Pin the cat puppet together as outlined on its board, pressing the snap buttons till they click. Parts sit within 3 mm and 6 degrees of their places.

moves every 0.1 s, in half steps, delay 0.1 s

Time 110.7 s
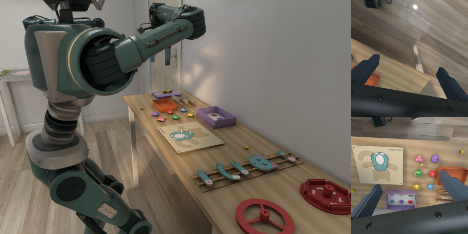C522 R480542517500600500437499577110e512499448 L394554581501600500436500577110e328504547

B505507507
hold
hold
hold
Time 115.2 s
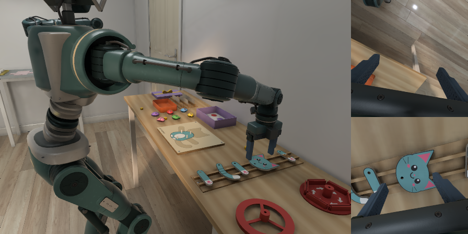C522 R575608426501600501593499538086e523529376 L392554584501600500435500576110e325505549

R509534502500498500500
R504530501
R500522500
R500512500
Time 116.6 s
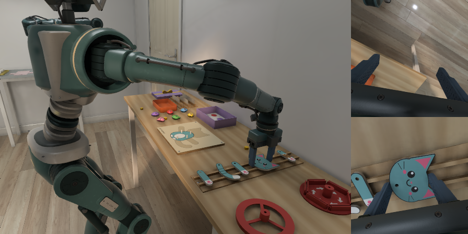C522 R577616427500600501592499540070e525531380 L392554584501600500435500576110e325504549

R484458518
R470454536
R454464556
R441482572
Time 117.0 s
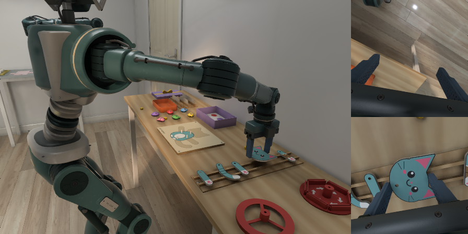C522 R573607431501600501592499540070e524528378 L392554584501600500435500576110e325504549

R434494578
R435498579
R435500579e516498539
R435502579e518494549
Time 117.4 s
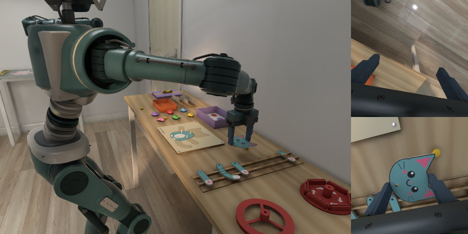C522 R557605449501600501592499540070e527528385 L392554584501600500435500576110e325504549

R436500577498500500500e517496554
R436500577
R437500579
R436500577
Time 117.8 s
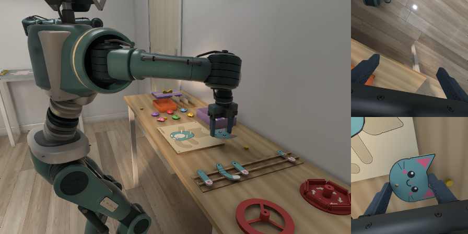C522 R545605464501600500592499540070e530528394 L392554584501600500435500576110e325504549

R434500578
R436504577
R445512571
R454520558
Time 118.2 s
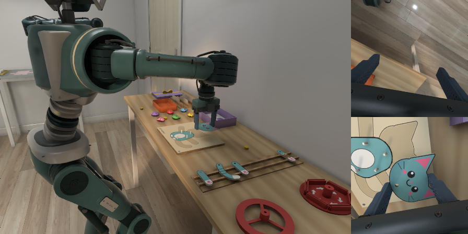C522 R528605484501600500592500540070e531530413 L392554584501600500435500576110e325504549

R468524539
R486524518
R495516505
hold
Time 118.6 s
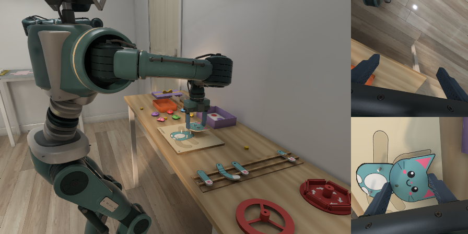C522 R522610490500600500592500540070e531533419 L392554584501600500435500576110e325504549

hold
hold
R502502500
R502506500
R500510500
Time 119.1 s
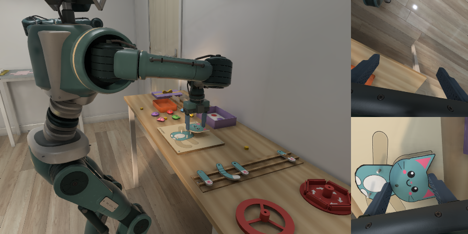C522 R522611491500600500592500540070e530533419 L392554584501600500435500576110e325504549

R500512500
R500512500
R500510500
R500510500
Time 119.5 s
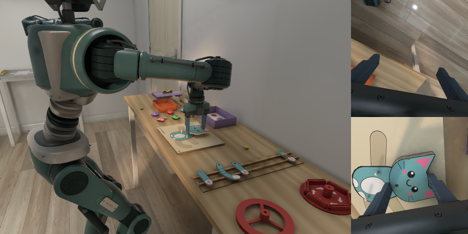C522 R522614491500600500592500540070e530534419 L392554584501600500435500576110e325504549

R500512500
R500512500
R500510500e499498506
R500506500
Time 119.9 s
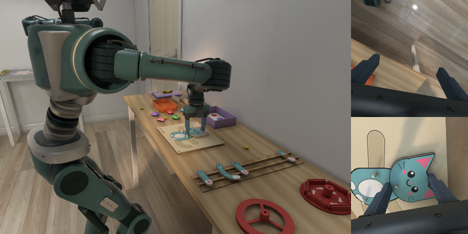C522 R522616491500600500592500540070e530535420 L392554584501600500435500576110e325504549

R500502500
R500502500500500498510
hold
R500500500500500500500
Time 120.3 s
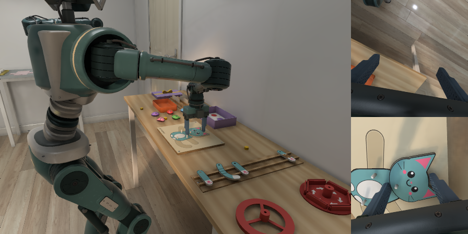C522 R522617491501600500592499540080e530535420 L392554584501600500435500576110e325504549

hold
hold
hold
R500488500
R501472498
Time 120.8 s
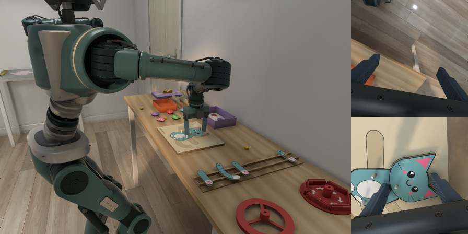C522 R522616491501600500592499540080e530535420 L392554584501600500435500576110e325504549

R506456484
R514450466500500500460
R525460441500500502460
R532476420500500502460
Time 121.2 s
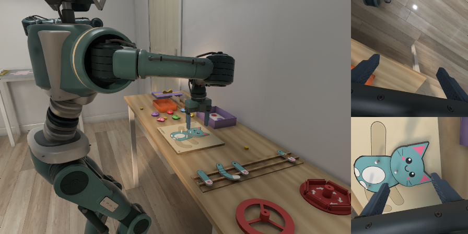C522 R525607485501600501592499540075e531531415 L392554584501600500435500576110e325504549

R539490413500502500467
R540498410
R538500411
R538500411
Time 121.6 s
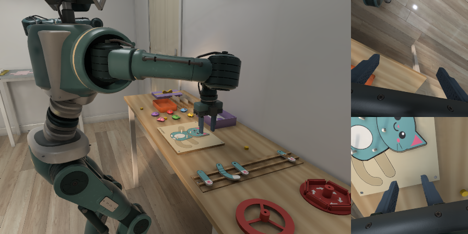C522 R534605466501600501592499539039e530528395 L392554584501600500435500576110e325504549

R540500410
R540502408
R538502411500502502500
R538500411
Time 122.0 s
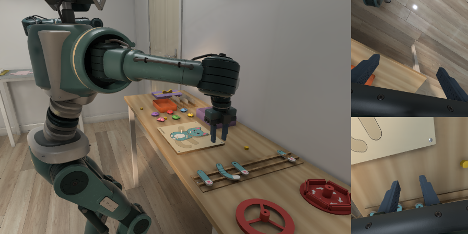C522 R543605446501600501592499539038e524528378 L392554584501600500435500576110e325504549

R540502410
R541504412
R535508422
R529514433
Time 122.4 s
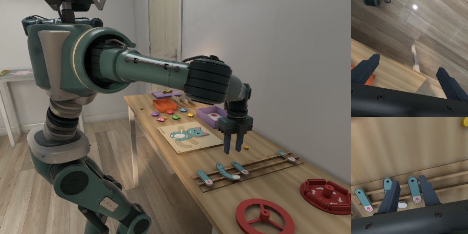C522 R552605426500600501592499538038e517527365 L392554584501600500435500576110e325504549

R520518454
R511520477
R504514491
R501504498
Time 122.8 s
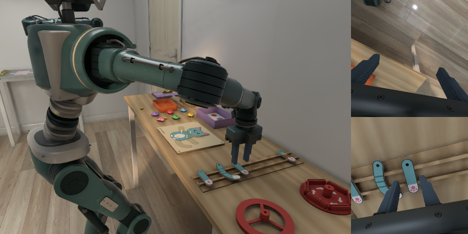C522 R556609417500600500592500538038e513527361 L392554584501600500435500576110e325504549

hold
hold
R502506501
R502512501
R502520500
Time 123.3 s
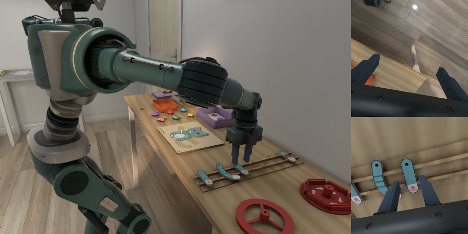C522 R556610417500600500592500538038e514528361 L392554584501600500435500576110e325504549

R502524500
R502520500
R500514500
R500508500
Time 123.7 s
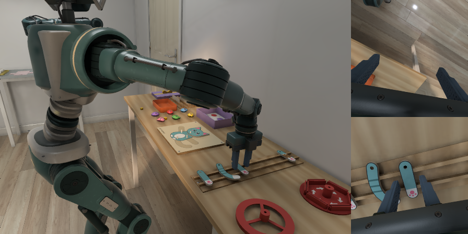C522 R557615417500600500592500539038e515529363 L392554584501600500435500576110e325504549

hold
hold
R500500500500498500481
hold
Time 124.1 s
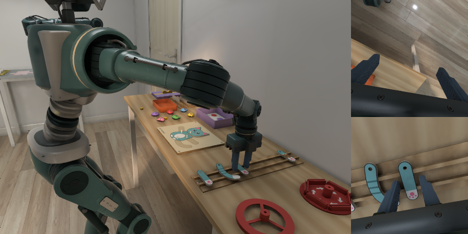C522 R557615418500600500592500539038e515529363 L392554584501600500435500576110e325504549

hold
hold
hold
hold
R500500500500500500495
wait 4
R500488500
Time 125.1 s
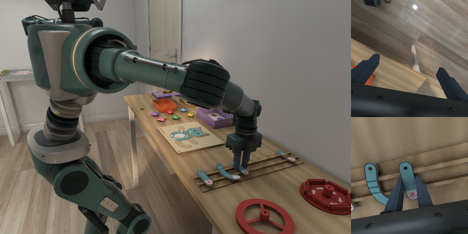C522 R557615418500600500592500539022e515529363 L392554584501600500435500576110e325504549

R499474502
R488460517500498500500
R475454535500496500500
R462464554500494500500e511490510
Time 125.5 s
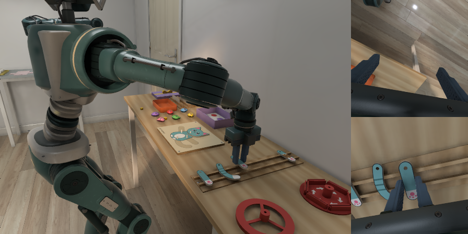C522 R555609420501600500592499540022e514528362 L392554584501600500435500576110e325504549

R449480572500492500500e523492525
R445492577498492500500
R443498578498492500500
R443500580500492502500
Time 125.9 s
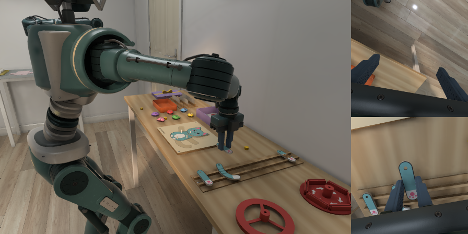C522 R543605435501600500589499545022e518527367 L392554584501600500435500576110e325504549

R443500580502492501500
R445500579500490500500
R445500579500490500500e531500571
R445502579500492500500e529498577
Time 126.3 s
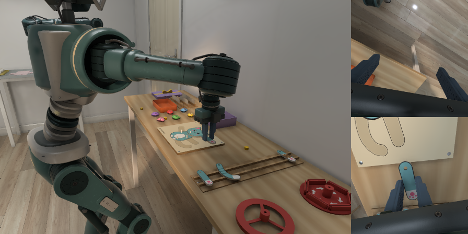C522 R531605453501600500586500551022e525528379 L392554584501600500435500576110e325504549

R446506577500492500500
R452516567500494500500
R462522554500494500500
R475526535
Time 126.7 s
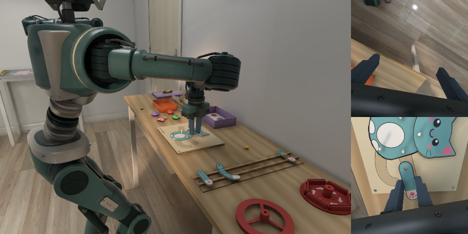C522 R518608470500600500583500556022e530530400 L392554584501600500435500576110e325504549

R490524517502498500500
R497516505502498500500
hold
hold
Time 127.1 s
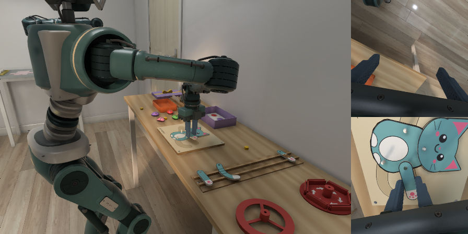C522 R516611472501600501582499558022e531532402 L392554584501600500435500576110e325504549

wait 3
R502504500
R504508499
R502510500
R500508500
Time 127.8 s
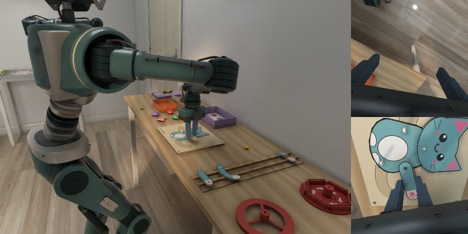C522 R517612472501600501582499558022e531532402 L392554584501600500435500576110e325504549

R500508500
R500510500
R500512500
R500510500
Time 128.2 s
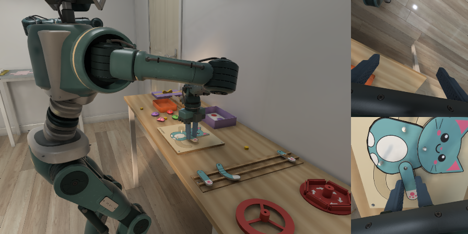C522 R517614472501600500582499558022e531533403 L392554584501600500435500576110e325504549

R500508500
R500508500
hold
R500502500500498500510
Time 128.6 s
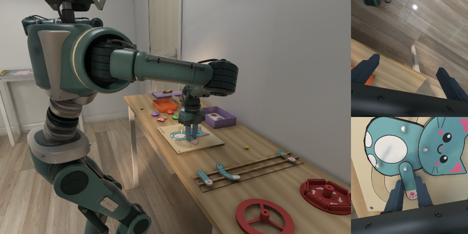C522 R517616472501600501582499558022e530534403 L392554584501600500435500576110e325504549

R500502500500500500509
hold
hold
hold
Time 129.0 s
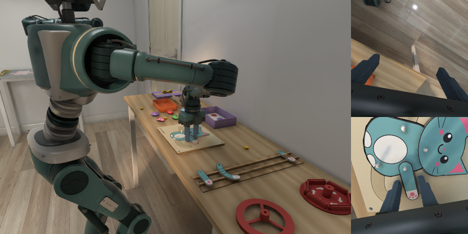C522 R517616472501600501582499558032e530534403 L392554584501600500435500576110e325504549

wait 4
R500484500
R501468496
R507454478500502500500
R516448455500506500505
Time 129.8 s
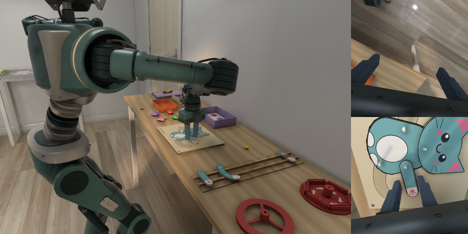C522 R517613472501600501582499558031e531533402 L392554584501600500435500576110e325504549

R524460430499510502500
R532478410499512502500
R536492403500512500500
R536500401500512500500
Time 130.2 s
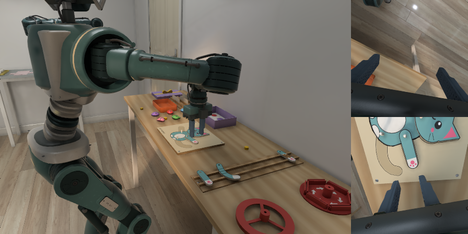C522 R522604457500600500585500552036e527528385 L392554584501600500435500576110e325504549

R536502401500512500500
R536500401500512500500
R536502401500512500500
R536504403499510502500
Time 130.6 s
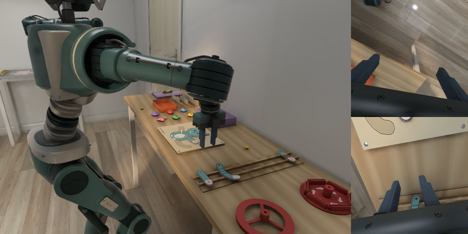C522 R531604435501600501590499544036e516527364 L392554584501600500435500576110e325504549

R534510410498510500500
R529518423500510500500
R518524448500508500500
R510526473
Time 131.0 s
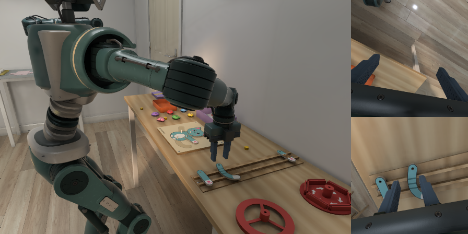C522 R539606415500600500593500537036e506526353 L392554584501600500435500576110e325504549

R503516489
hold
hold
hold
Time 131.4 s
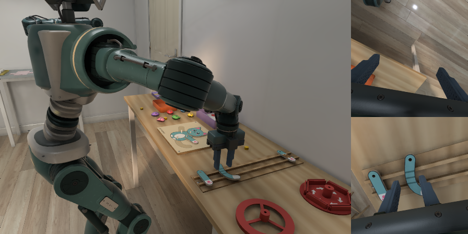C522 R540610412500600500594500535036e505526352 L392554584501600500435500576110e325504549

R502504501
R502512501
R500518500500502500500
R502520500
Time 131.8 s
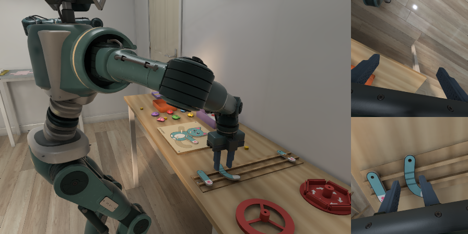C522 R540612412500600500594500535036e505526352 L392554584501600500435500576110e325504549

R502518500
R500514500
hold
R500502500
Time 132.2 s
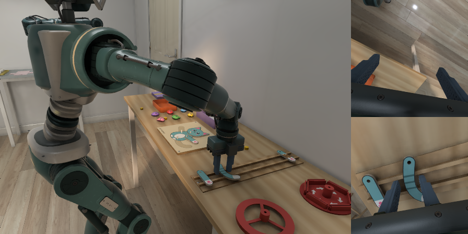C522 R540615412500600500594500534036e506527353 L392554584501600500435500576110e325504549

R500500500500500500480
hold
hold
hold
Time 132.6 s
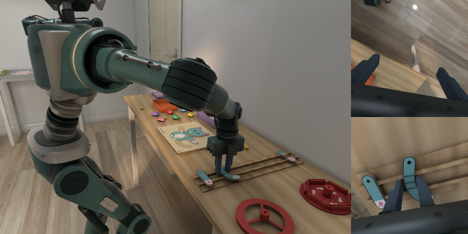C522 R540615412500600500594500534022e507527353 L392554584501600500435500576110e325504549

hold
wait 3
R500486502
R497470505
R483456523
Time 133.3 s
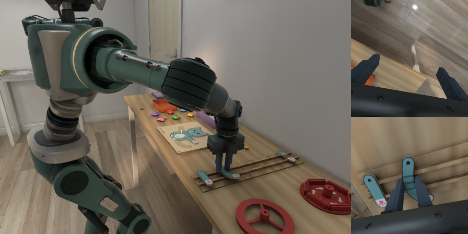C522 R540613412500600500594500534021e506527353 L392554584501600500435500576110e325504549

R470452546
R455466570
R446484583
R441494588498500500500e552502555 Le500502500
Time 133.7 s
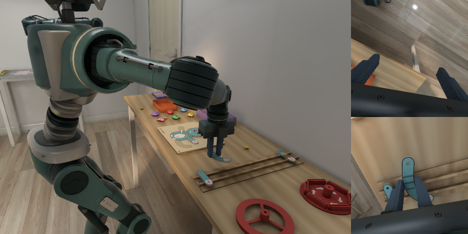C522 R532605424500600500594500534021e508526355 L392554584501600500435500576110e325504549

R441500590
R443498590
R441502588
R441502588500502500500
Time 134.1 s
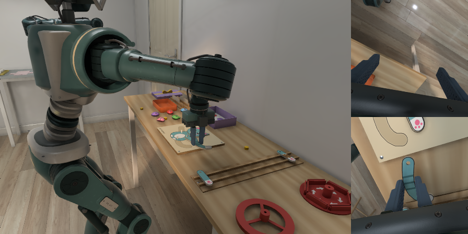C522 R517604446500600499594500534021e522528374 L392554584501600500435500576110e325504549

R443504588
R449512580e534506597
R457522568
R471526544
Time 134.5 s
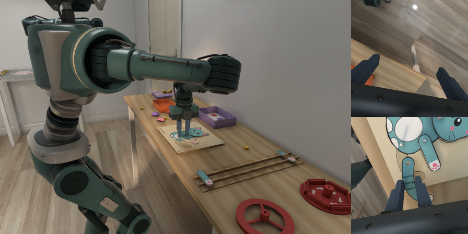C522 R506606462500600499594500534021e529529391 L392554584501600500435500576110e325504549

R486528520
R496518507
hold
hold
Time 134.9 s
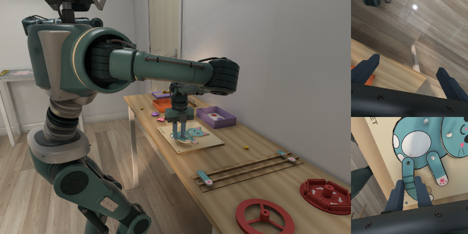C522 R503611467500600500594500533021e530532400 L392554584501600500435500576110e325504549

hold
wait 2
R501504498
R501508498
R500510498
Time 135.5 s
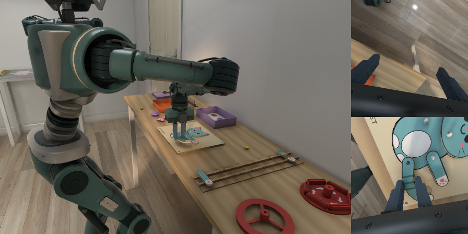C522 R503612466500600500594500533021e530532400 L392554584501600500435500576110e325504549

R500510500
R500508500
R500508500
R500510500
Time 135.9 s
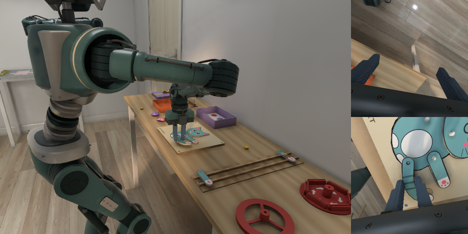C522 R503614466500600500594500534021e530534400 L392554584501600500435500576110e325504549

R500510500
R500510500
R500508500
R500504500
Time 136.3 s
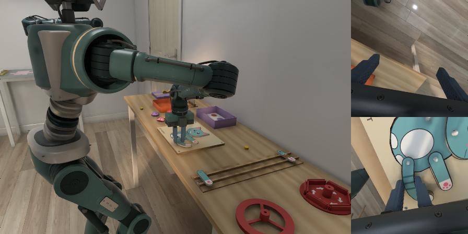C522 R503616466500600500594500533021e530535400 L392554584501600500435500576110e325504549

R500502500500500500510
R500500500500500500509
hold
hold
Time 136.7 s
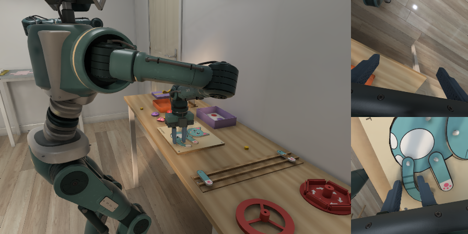C522 R503616466500600500594500533030e530535401 L392554584501600500435500576110e325504549

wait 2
R500486500
R502472500500502500500
R502464493500512500500
R504460483500522500540
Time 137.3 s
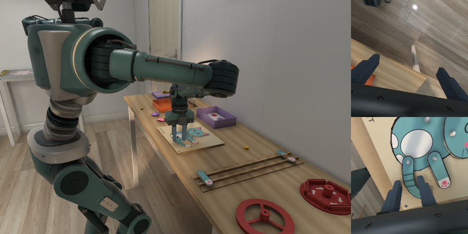C522 R504613466500600500594500533030e530534400 L392554584501600500435500576110e325504549

R509464467500530500540
R514474455500534500540
R516484449500536500540
R516490445498536500540
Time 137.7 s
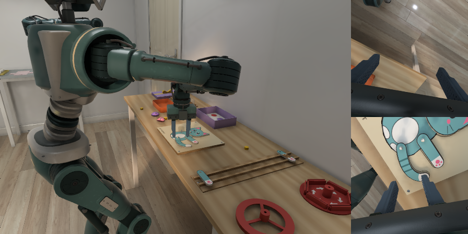C522 R506605459500600500599500512050e529530390 L392554584501600500435500576110e325504549

R516496445498536500536
R517500444500536500500
R517500444500534500500
R516500445500534500500
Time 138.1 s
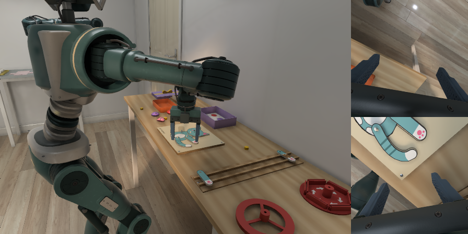C522 R510604447500600500599500484086e523529376 L392554584501600500435500576110e325504549

R516500447500536500500
R518500446500536500500
R517500444500536500500
R517500444500536500500
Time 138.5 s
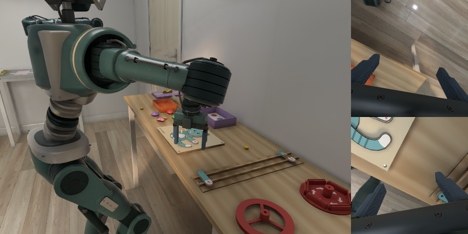C522 R514604433500600500589500455095e512527359 L392554584501600500435500576110e325504549

R517500444498536500500
R517502444498536500500
R517502444500536500500
R516502445500536500500e452496464
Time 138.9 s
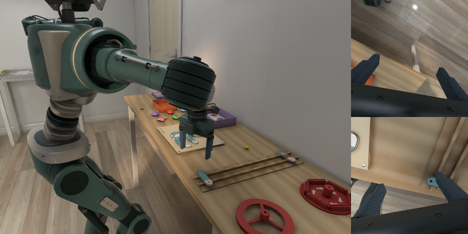C522 R518604422500600500575500434095e505526352 L392554584501600500435500576110e325504549

R516504447500534500500e455498468
R518506446500534500500e458498471
R517512451500532500500e466498477
R513516460500528500500e478498485
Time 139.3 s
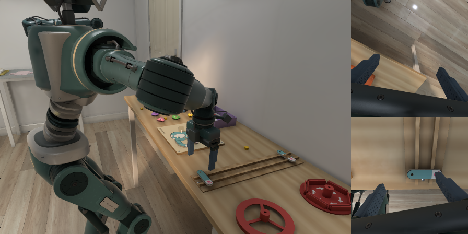C522 R522605410500600500555500416095e495525344 L392554584501600500435500576110e325505549

R508516475500522500500e490498492
R503516487498514500500e500498498
R501510496e502500500
R500504500500502500500e502500500
